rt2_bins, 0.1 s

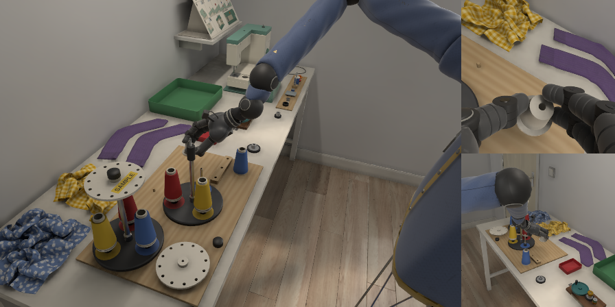R 852 6 875, 68 33 -65, 60 -76 24, 19, tips 0 -22 176, 15 14 175, -15 25 179. Base. Camera 223 684 1503, 45 -67 -58, -81 -58 4

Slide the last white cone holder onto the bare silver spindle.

0 114 137 136 128 127 134 248 128 128 128 128 128 128 128 128 128 128 128 128
